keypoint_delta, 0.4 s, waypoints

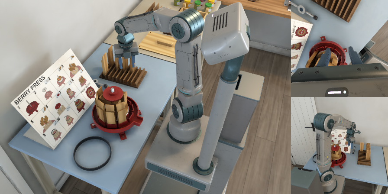R -95 909 1060, 0 100 -1, 98 0 20, 50. Base. Camera 1146, 0 73 68, 100 0 0

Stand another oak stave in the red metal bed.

R500510569510500561490500443 B500500500
